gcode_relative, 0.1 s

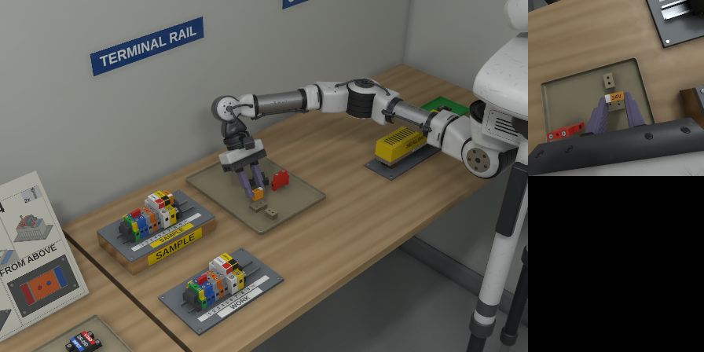R 718 294 925, -49 9 -86, 19 98 -1, 28. Base. Camera -218 1382 1975, 52 -63 -57, -77 -64 0

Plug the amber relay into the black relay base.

G91 G1 X-10.4 Y15.1 Z3.6 A-0.1 B0.0 C-6.1 S0.0
